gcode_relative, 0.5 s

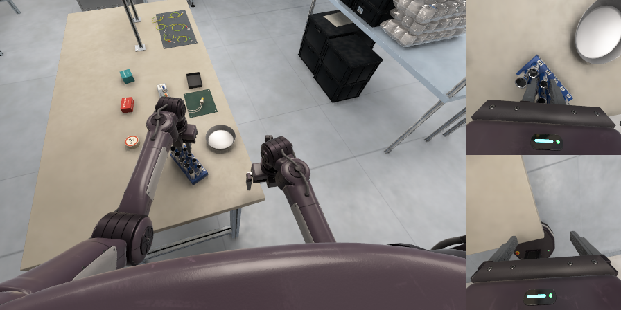R 413 -162 59, 0 0 -100, 0 -100 0, 110. L 587 110 72, 0 0 -100, -23 -97 0, 25. Camera 124 -9 747, 52 -7 -85, -13 -99 0

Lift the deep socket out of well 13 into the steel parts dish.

T2 G91 G1 X-0.7 Y-0.1 Z-7.2
